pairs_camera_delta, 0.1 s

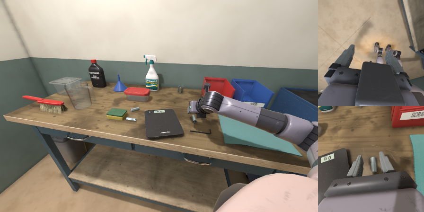R 183 25 630, 1 18 98, 100 3 -1, 48. L -539 162 177, 0 87 49, 85 -26 46, 94. Camera 1290, 0 -87 -49

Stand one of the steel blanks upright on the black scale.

R: position x=+0 y=+3 z=+1 rotation rx=+0.0 ry=-0.1 rz=-0.2 | L: position x=+0 y=+0 z=+0
